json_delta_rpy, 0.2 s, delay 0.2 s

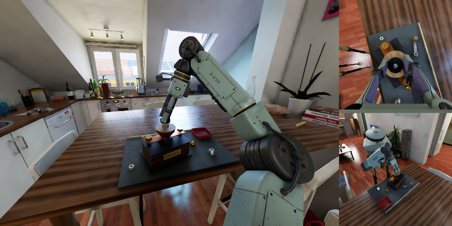R 655 131 194, -8 36 -93, 98 21 0, 38. Base. Head 13 19. Camera 247 21 351, 92 21 -33, 22 -97 0

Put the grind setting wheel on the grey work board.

{"arm": {"grip": 0.24}}
